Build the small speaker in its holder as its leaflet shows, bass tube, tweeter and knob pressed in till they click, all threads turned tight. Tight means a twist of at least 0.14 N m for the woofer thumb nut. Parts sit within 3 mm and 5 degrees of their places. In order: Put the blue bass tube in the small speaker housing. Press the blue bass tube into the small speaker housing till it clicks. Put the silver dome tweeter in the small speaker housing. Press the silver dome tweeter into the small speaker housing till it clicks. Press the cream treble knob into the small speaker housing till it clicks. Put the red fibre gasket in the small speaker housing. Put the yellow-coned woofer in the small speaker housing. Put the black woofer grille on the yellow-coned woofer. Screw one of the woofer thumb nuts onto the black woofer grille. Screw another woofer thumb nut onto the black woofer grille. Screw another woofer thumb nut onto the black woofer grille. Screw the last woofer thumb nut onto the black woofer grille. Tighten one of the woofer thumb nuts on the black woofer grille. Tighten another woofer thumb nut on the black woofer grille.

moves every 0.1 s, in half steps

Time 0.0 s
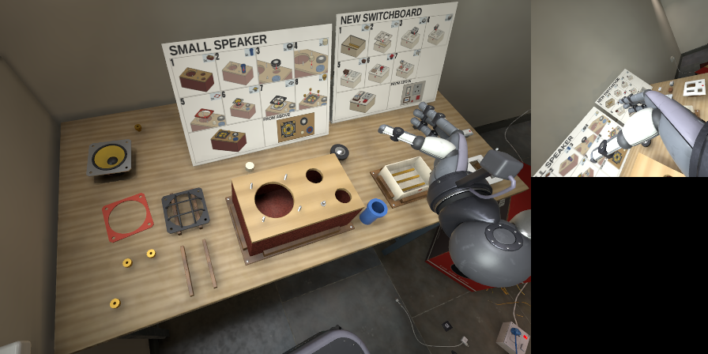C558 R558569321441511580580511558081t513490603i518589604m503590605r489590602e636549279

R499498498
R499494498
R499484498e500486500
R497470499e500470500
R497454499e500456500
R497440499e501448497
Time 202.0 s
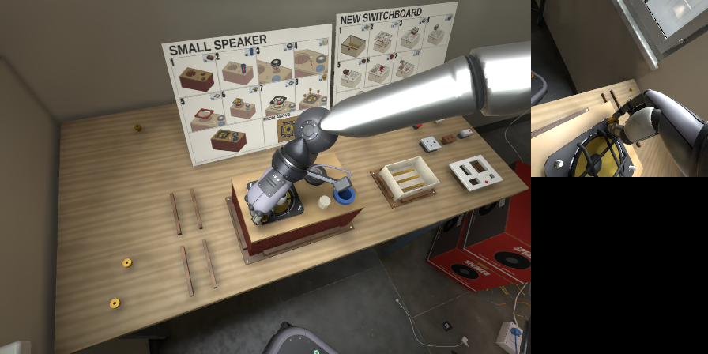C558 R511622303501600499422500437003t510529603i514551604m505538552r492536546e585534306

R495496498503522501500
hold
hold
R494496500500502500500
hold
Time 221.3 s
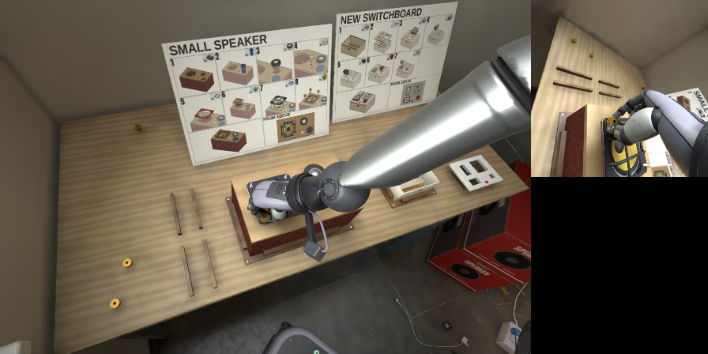C558 R511622303500600500408500539004t511528603i514551604m506538553r492536547e572515291

R499498503500508500500
R501498504502516499500
R501500502502522499500t510539474i508464475
R501500502502524499500
R501498502500518500500
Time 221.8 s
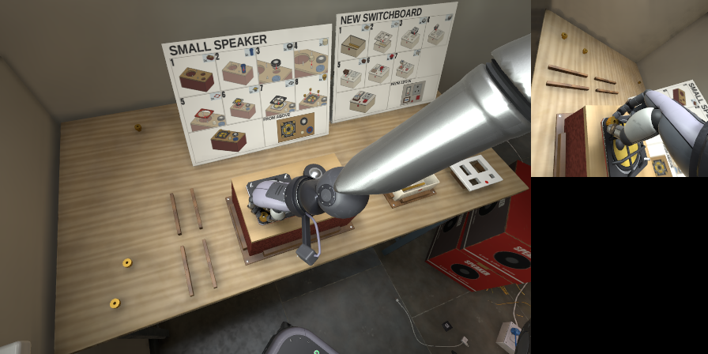C558 R511622303500600500413500549004t510528603i514551604m506538553r492536547e569513290

R501498502
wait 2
Rt513539474i508464475
hold
R501498502500506500500
R501498502500512500500
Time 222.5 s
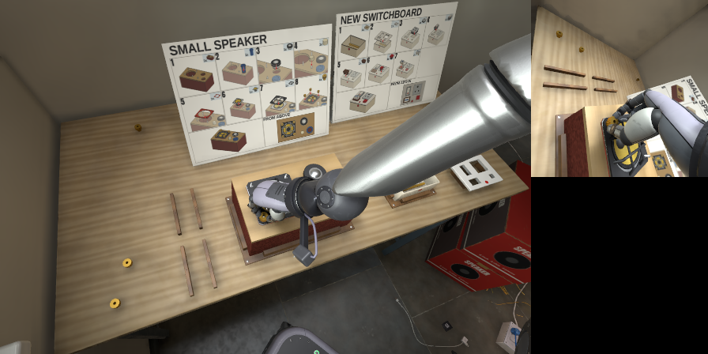C558 R511622303500600500415500552004t510528603i514551604m506538553r492536547e568513289

R501498502500520500500
R501498502502524499500
R501498502502522499500
hold
Rt515540473
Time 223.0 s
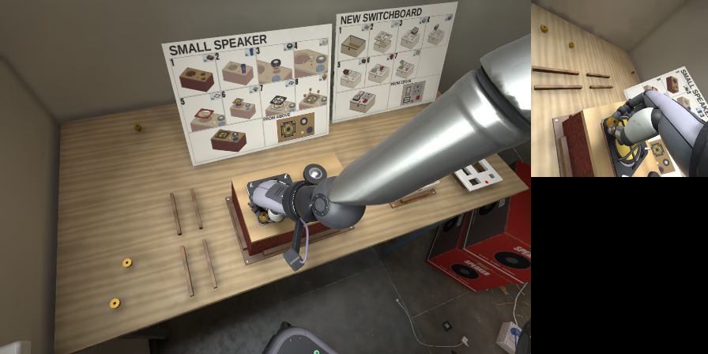C558 R511622303500600500422500562003t508528603i514550604m506538553r492536547e564512286

R503500501
hold
hold
R500500500500500500500
hold
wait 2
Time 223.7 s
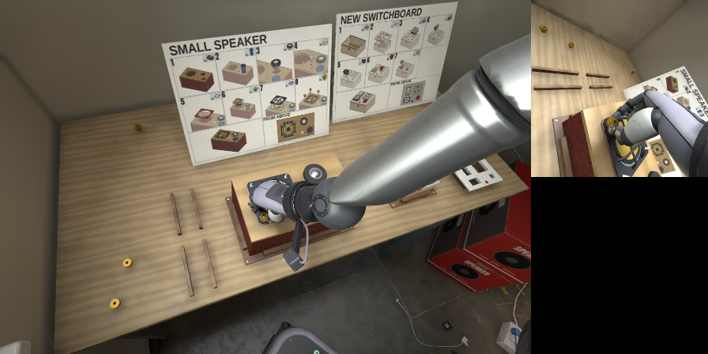C558 R511622303500600500422500562003t509528603i514550604m506538553r492536547e563512286

R499500498500500500500t517540472
hold
hold
R508502499t497521486i507470477
Rt492501503i505477482
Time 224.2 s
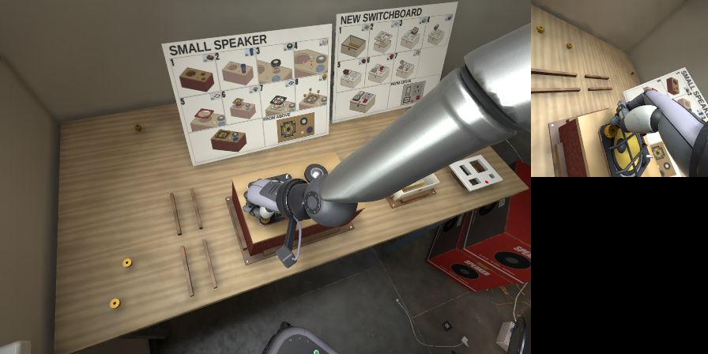C558 R508622304500600501422499562000t525562585i516536598m506538553r492536547e563512286

Rt493498506i504479484
Rt494499503
Rt495499502i504476480
Rt496500501i503476480
Rt496493506i500485488m500500502r500499502
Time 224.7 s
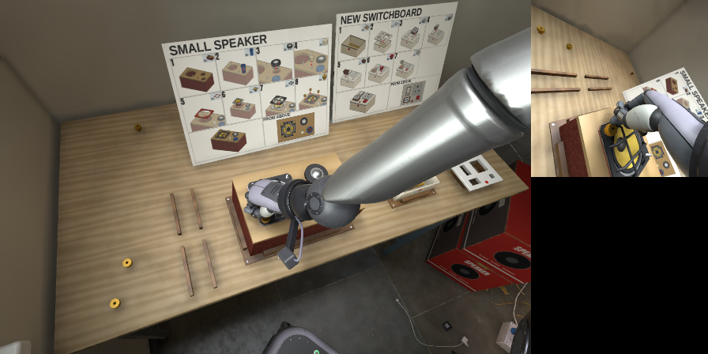C558 R509622303499600501422499562000t526561587i516537600m506538553r492536547e563512286

Rt494476514i495504500m500500505r500499504
Rt493464517i493519504m500498507r500497506
Rt493464516i492520503m500499507r500498506
Rt495475508i494517502r500499505
Rt491477505i495507500
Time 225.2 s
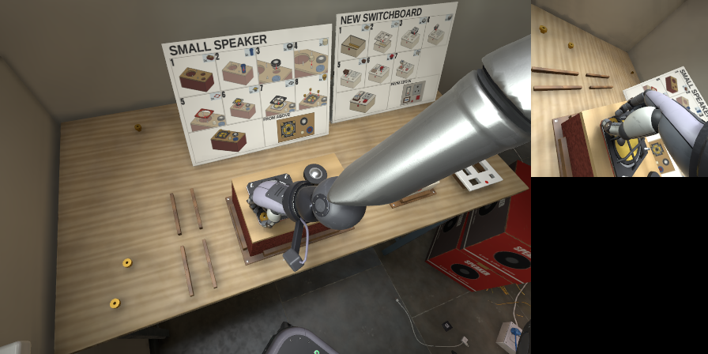C558 R511622303500600501422499562012t520525605i512562605m506537562r492533555e563511286

Rt489484501i496500499
Rt495495500
Rt499501500
hold
Rt500503500i496498500
hold
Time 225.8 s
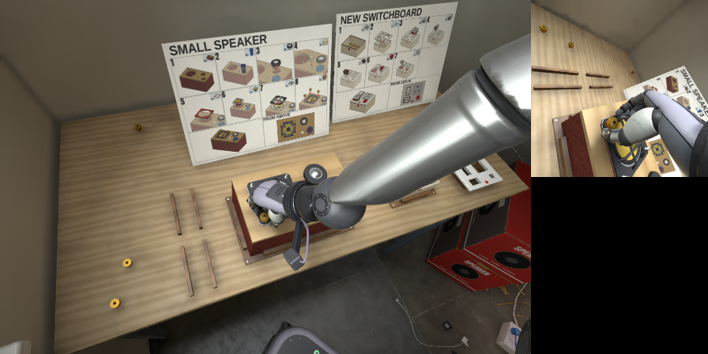C558 R511622303500600500422500562018t514519605i512561605m506537562r492533556e563512286

R499484498500502500500t499499499i496501499
R500460500
R484440497500498500500
R453434487500492500500
R416444480500484500500
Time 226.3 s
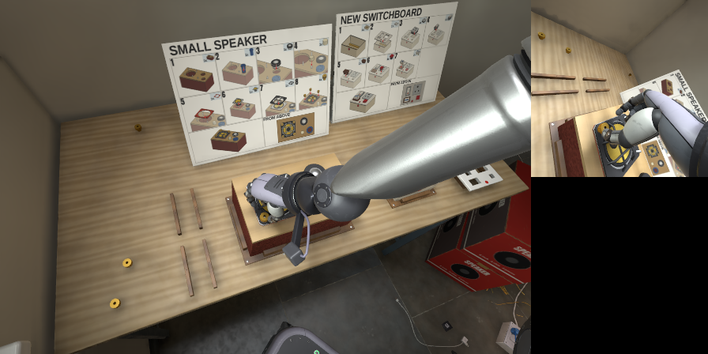C558 R508614303500600500421500561019t513518604i512562605m506537562r492533556e564506279

R386464474499478498500
R369482469499474498500
R362494465500474500500
R358498462500474500500
R358500462501474502500
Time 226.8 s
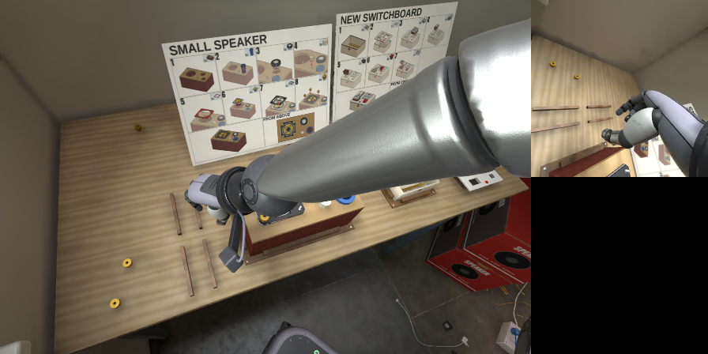C558 R483610297501600500412501547019t513518604i512562605m506537562r492533556e547508268

R358500462501472502500
R358500462499472503500
R359508464498472501500t499500500
R364520465500474500500
R379546467501474502500
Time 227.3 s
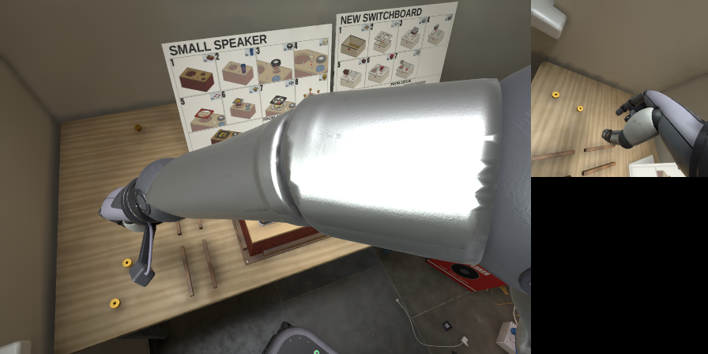C558 R454611290501600500404501530019t513518604i512562605m506537562r492533556e529519262

R406578475501474502500
R437608485501474502500
R468626495501474502500
R489622500501480502500
R499604503501488502500
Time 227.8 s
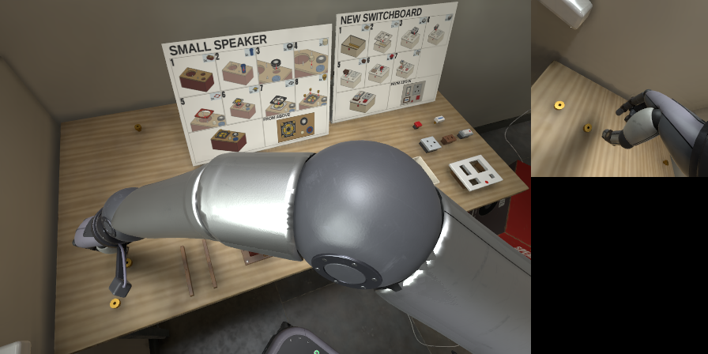C558 R441632286501600500401501512020t512518604i512562605m506537562r492533556e519540270

R503572501501494502500
R502540499
hold
hold
hold
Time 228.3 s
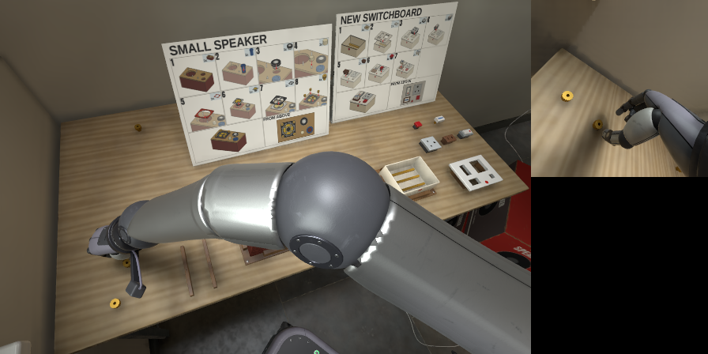C558 R441641286500600500400500509020t512518604i512562605m506537562r492533556e518548273

hold
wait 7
R499516498
R497532497500498500500
R494548496
R495552498
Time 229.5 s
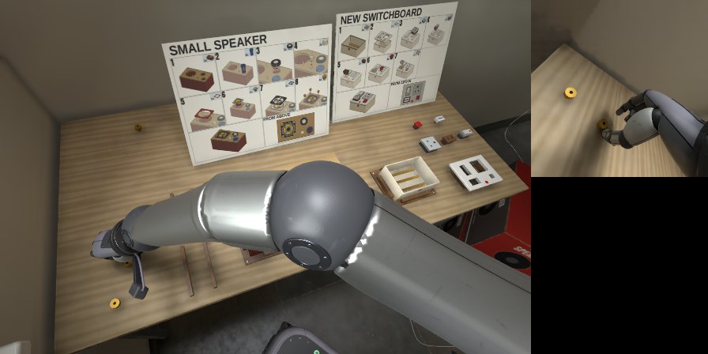C558 R440647286501600500400501508020t512518604i512562605m506537562r492533556e517552274

R497548497
R499538498
R501522497
hold
hold
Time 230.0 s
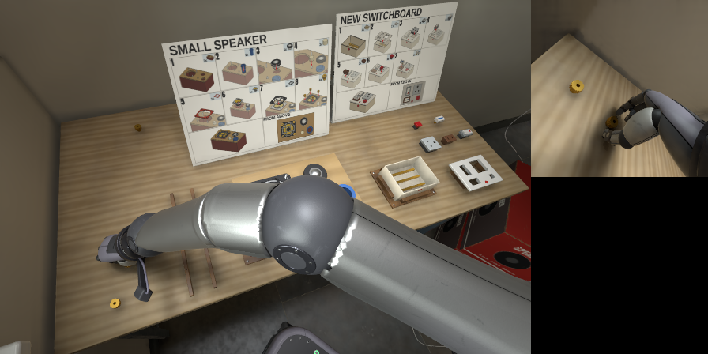C558 R440653286500600500400500508020t512518604i512562605m506537562r492533556e516558274

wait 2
Rt500504500i496493500
Ri497490500
Rt500504500
Rt500504500
Rt500504500
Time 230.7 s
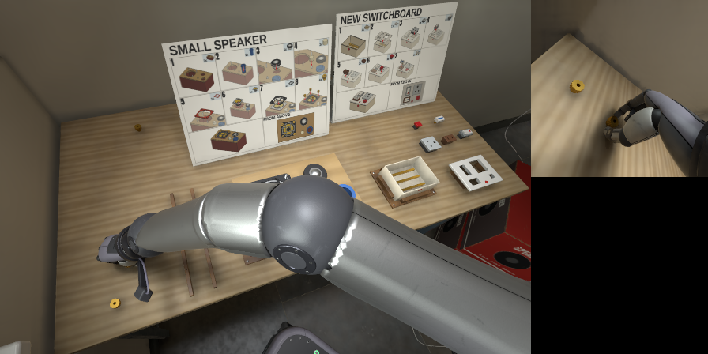C558 R440653286500600500400500508011t513522604i512554605m506537562r492533556e516558274

Rt500504500
Rt500499500i496499499
Rt500504499i497493498m500500499r500500499
Rt501510497i499488496m500500497r500500497
Rt501514496i500485495
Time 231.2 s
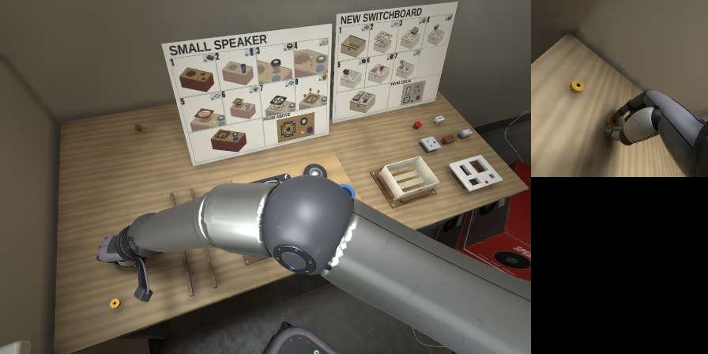C558 R440653286500600500400500508006t513525604i513551605m506537561r492533555e516558274

Ri500487495m500500497
Ri501488495m500500497r500500498
Rr500500498
Ri501488496m500500497r500500498
Rt502513496r500500498
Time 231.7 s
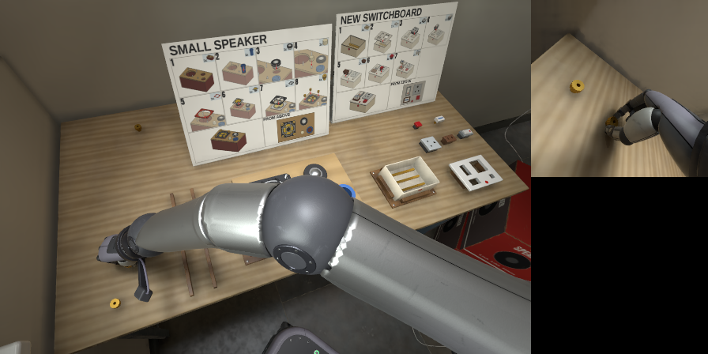C558 R440653286500600500400500508006t512525604i513550604m506537557r492533551e516558274

Ri500488496
R501496497i502488496m500500498r500500498
R501484497
R499468498
R499438498501496502500m500501499r500501499
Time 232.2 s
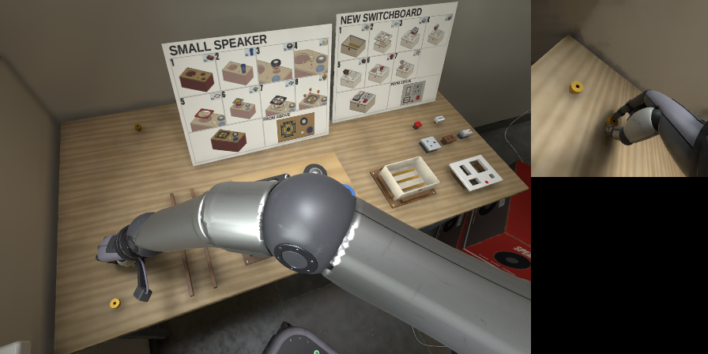C558 R440651286500600500400500508006t513526604i513551605m506537554r492533549e516557274

R500410500501494502500
R502382499500490500500
R504366499500486500500
R508356499500484500500r500501499e531404491
R517358505500482500500e540406494
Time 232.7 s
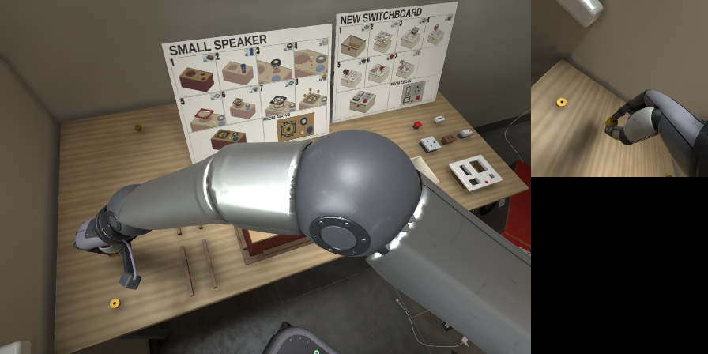C558 R440629286500600500400500501006t513526604i513551605m506538553r492535548e521540274

R540368517499482498500
R567386531499482498500
R595416544499482498500
R614446554498482501500
R626472558498482501500
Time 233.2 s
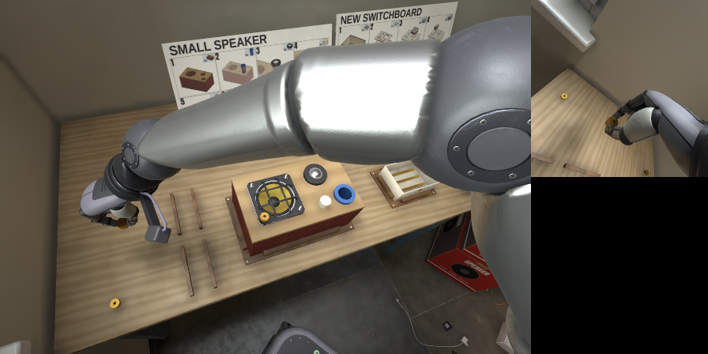C558 R453607293500600500401500489006t513526604i513551605m506538553r492535547e536523280

R631490561500482500500
R632498563499482498500
R632500563499482498500
R632500563499482498500
R633500560500482500500
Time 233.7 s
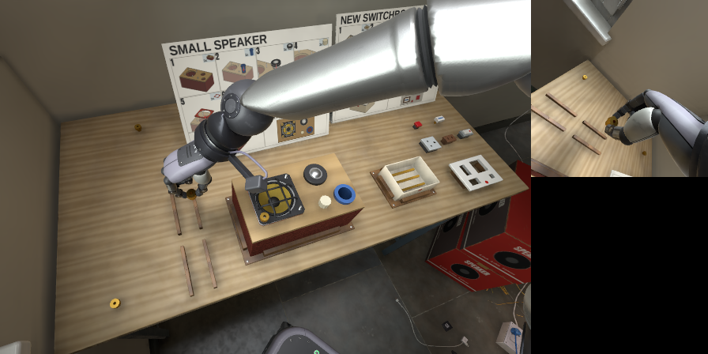C558 R480606307499600500403499476006t513526604i513551605m506538553r492535547e559520293

R633500560500482500500e607508529
R632502563500482500500
R632502563499482498500
R632504563501482497500
R627514562501484497500
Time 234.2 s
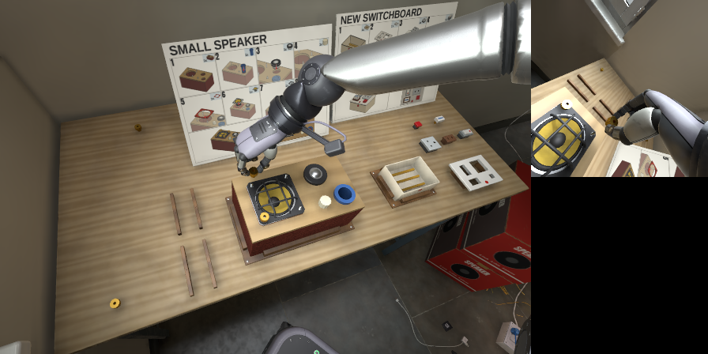C558 R507606320499600499407499464006t513526604i513551605m506538553r492535547e581523299

R616528555501484497500
R583546540499488498500
R546554521
R517544506
R504524501501498497500
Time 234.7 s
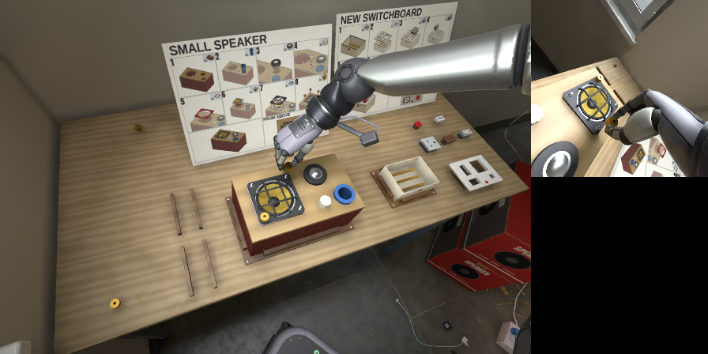C558 R522614328499600499410499457006t513526604i513551605m506538553r492535547e590530302

hold
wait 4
R497498499
hold
R497498499
hold
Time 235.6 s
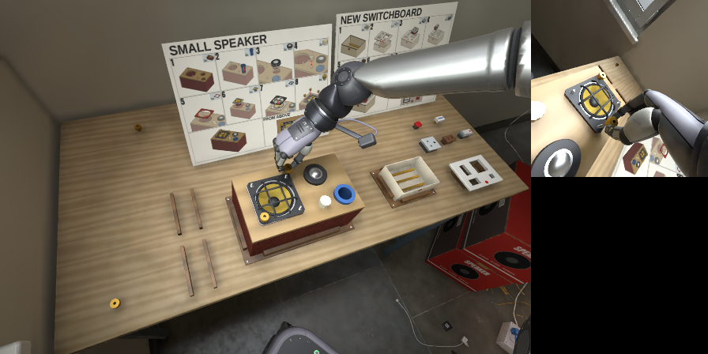C558 R522615328500600500410500457006t513526604i513551605m506538553r492535547e590530303

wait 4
R499502496
R499504498
R499508498
R499508498
R501510497
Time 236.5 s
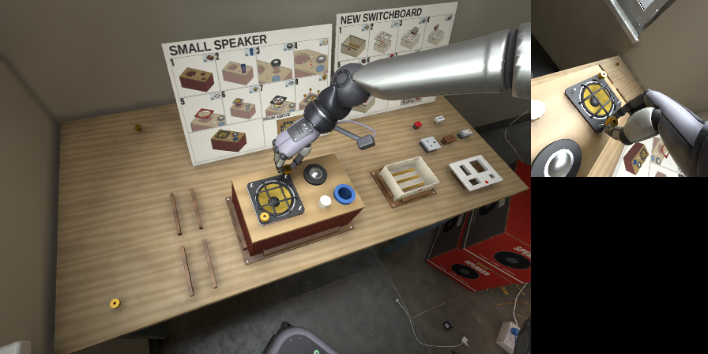C558 R522617328500600500410500457006t513526604i513551605m506538553r492535547e590531303

R501510497
R501510497
R499512498
R499512498
R499514498
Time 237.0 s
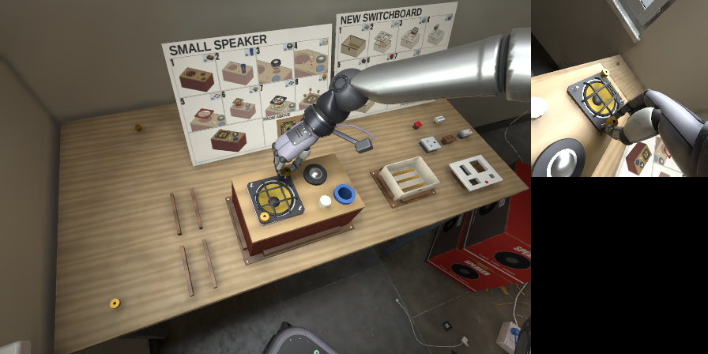C558 R522619328500600500410500457006t513526604i513551605m506538553r492535547e589532304

R499514498
R501516497
R500496500
hold
R499488498
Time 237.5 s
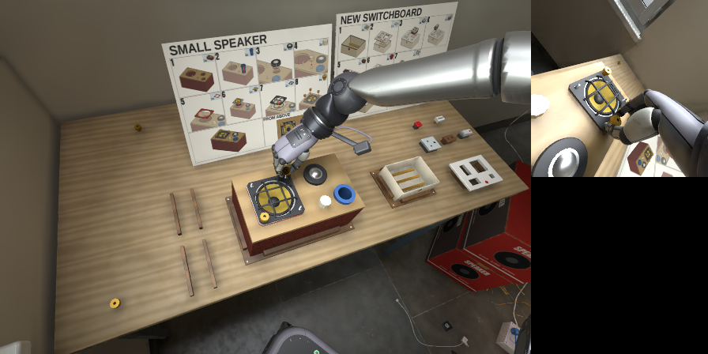C558 R522620328500600499410500457004t513527604i513550605m506538553r492535547e589533304

hold
hold
hold
R499488498
R499478498
